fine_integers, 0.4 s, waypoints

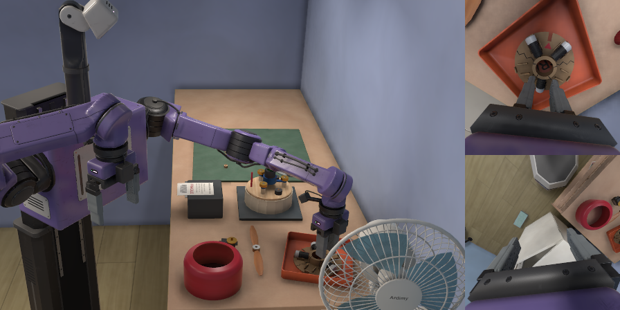R 374 -199 1138, 0 0 -100, 0 100 0, 94. L 655 298 859, 0 0 -100, 30 96 0, 32. Base. Camera 1163 -920 1803, -50 74 -45, 82 58 3
37428,-19904,113762,-25,31395,-3,9400,65532,29768,85946,-4684,-31040,34,3152,0,0,0

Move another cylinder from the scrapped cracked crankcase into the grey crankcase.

37462,-19924,113747,-24,31399,8,9400,67510,29112,85987,-4697,-31062,-13,3011,-32,0,-3
